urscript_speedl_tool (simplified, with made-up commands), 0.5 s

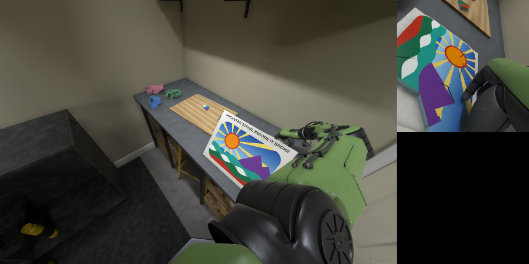R 501 617 514, 10 99 6, -55 0 84, 38, tips 15 11 124, 16 83 126, 7 44 71, -10 40 63. Base. Head -40 45. Camera 662, 0 71 70, 100 0 0

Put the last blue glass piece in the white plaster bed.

speedl(in_tool([-0.002, 0.003, -0.031, 0.01, 0.07, -0.02]), a=5)
rq_move(154)
set_thumb([0.000, 0.000, 0.000])
set_index([-0.002, -0.001, 0.000])
set_middle([0.000, 0.000, 0.000])
set_ring([0.000, 0.000, 0.000])
set_base([0.000, 0.000, 0.000])
set_head([0.00, 0.00])
